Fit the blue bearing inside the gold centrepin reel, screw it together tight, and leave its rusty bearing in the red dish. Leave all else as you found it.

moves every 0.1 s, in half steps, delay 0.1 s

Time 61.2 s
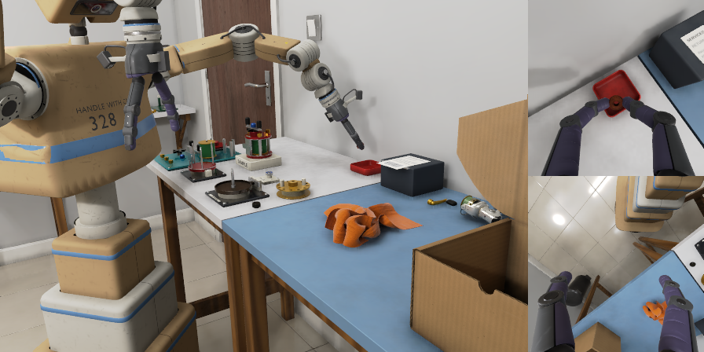C517 R448542448500600500530500595126t500426646i500574647e396466423 L563586591553585499498500400016t500517646i500484646e481509618

hold
hold
L496496498
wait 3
L502504496
L507516495
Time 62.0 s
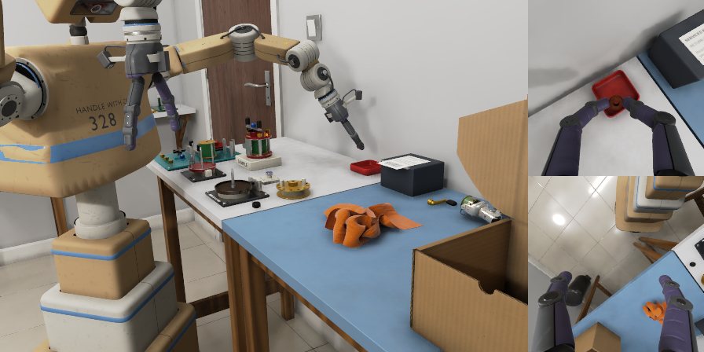C517 R448542448500600500530500595126t500426646i500574647e396466423 L563586590553585499498500400016t500517646i500484646e481509619

L515536493
L521550492
L519550494500500500500
L515544495
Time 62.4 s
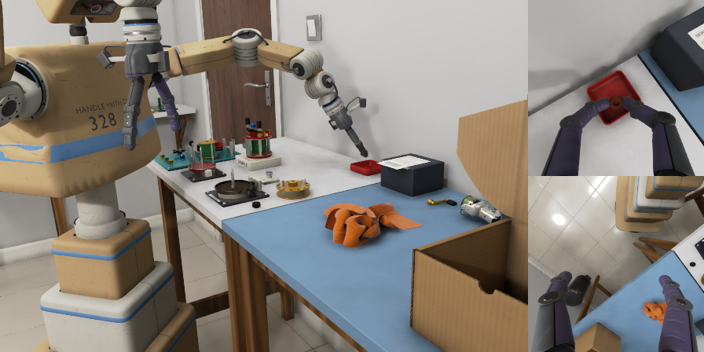C517 R448542448500600500530500595126t500426646i500574647e396466423 L566593589553585499498500400016t500517646i500484646e483514614

L510532497
L506522499
hold
L498500500
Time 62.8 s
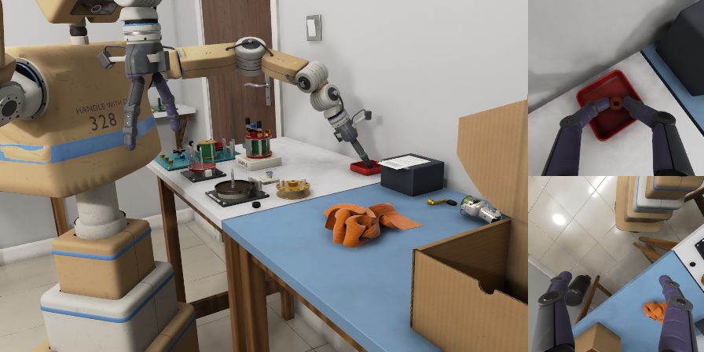C517 R448542448500600500530500595126t500426646i500574647e396466423 L569601588553585499498500400016t500517646i500484646e485520610

L496496500
hold
hold
L498496500500498500500t500490496i500513495
L498494500498496500500t500497499i500505499
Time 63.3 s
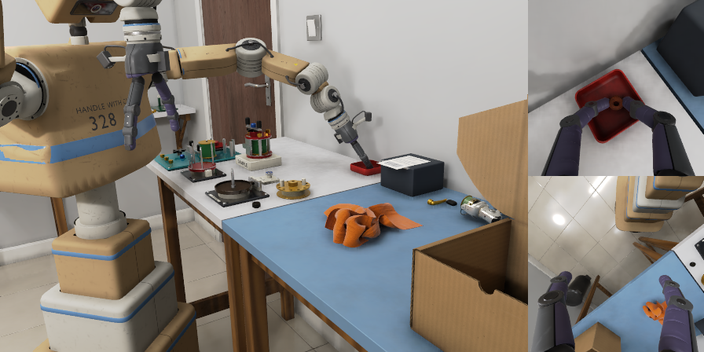C517 R448542448500600500530500595126t500426646i500574647e396466423 L569601588553585499498500400016t500517646i500484646e485520610

Lt500501500i500499500
L496492500498496500500t500503500i500497500
L492482501500500500500t500505500i500495500
L484468500t500506500i500494500
